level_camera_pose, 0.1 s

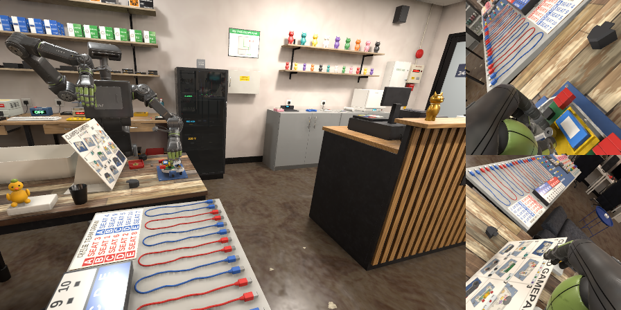R -710 137 1132, 0 100 0, 41 0 -91, 96, tips 15 -12 123, 21 106 124, 4 106 125, -13 107 122, -28 104 102. L -316 439 1119, 1 100 1, -19 -1 98, 2, tips 15 -35 124, 16 -60 125, 6 -44 69, -10 -40 62, -21 -40 56. Base. Camera 1244, 1 32 95, 100 -4 0
R323534533500600500541500409096t500500500i500500500m500500500r500500500l500500500 L421610530501600501481499598002t500500500i500500500m500500500r500500500l500500500 B500500500

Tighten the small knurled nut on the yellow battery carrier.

L421610529501600501518499598001t500494498i501505498m500500499r500500499l500500499
